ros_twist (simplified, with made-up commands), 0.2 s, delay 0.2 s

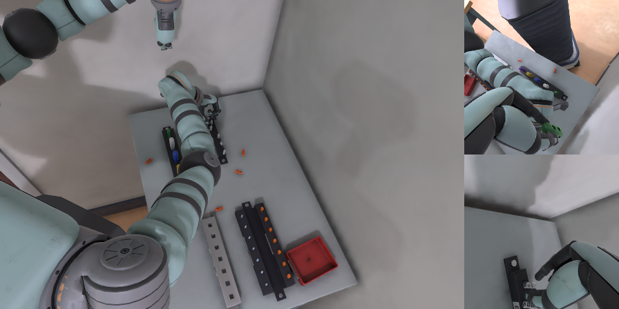R 626 -97 40, -12 -29 -95, 92 -38 0, 7, tips 13 25 104, 13 54 105, 6 36 62. L 595 25 319, 48 32 -82, 69 44 58, 5, tips 13 -27 105, 13 -51 106, 6 -38 53. Base. Camera 40 -359 865, 51 15 -85, 41 -91 9

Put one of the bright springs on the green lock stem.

right_twist: {linear: {x: -0.003, y: 0.000, z: 0.000}, angular: {x: 0.00, y: 0.00, z: 0.00}}
right_gripper: {position: 0.007}
right_thumb: {thumb_x: 0.000, thumb_y: 0.000, thumb_z: 0.000}
right_index: {index_x: 0.000, index_y: 0.000, index_z: 0.000}
right_middle: {middle_x: 0.000, middle_y: 0.000, middle_z: 0.000}
left_twist: {linear: {x: 0.000, y: 0.000, z: 0.000}, angular: {x: 0.00, y: 0.00, z: 0.00}}
left_gripper: {position: 0.000}
left_thumb: {thumb_x: 0.000, thumb_y: 0.000, thumb_z: 0.000}
left_index: {index_x: 0.000, index_y: 0.000, index_z: 0.000}
left_middle: {middle_x: 0.000, middle_y: 0.000, middle_z: 0.000}
cmd_vel: {linear: {x: 0.000, y: 0.000}, angular: {z: 0.00}}
